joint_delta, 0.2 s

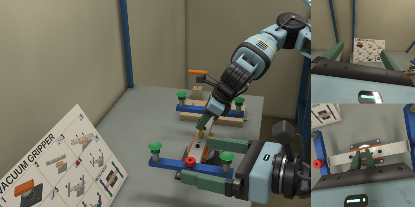R joints 135 34 -110 107 -107 68 -103, 580 -144 174, 50 1 -87, 2 -100 0, 15. L joints 18 80 42 139 55 -52 -139, 472 370 435, 98 -15 -8, -16 -98 -9, 110. Torso joints 417. Base. Camera 373 870 825, 29 -83 -48, -95 -31 -5

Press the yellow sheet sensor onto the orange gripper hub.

R495500498502492497505485 B500500500
